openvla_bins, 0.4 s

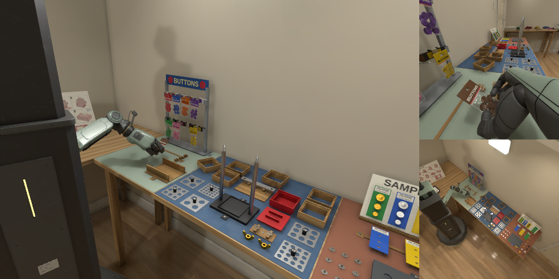R -268 58 1197, 33 58 74, 79 25 -56, 23, tips 22 27 129, 22 85 131, 8 54 76, -14 52 68. Base. Camera 552, 4 -93 -36

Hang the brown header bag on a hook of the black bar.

168 104 159 183 146 90 18 128 128 128 128 128 128 128 128 128 128 128 128 128 128 128
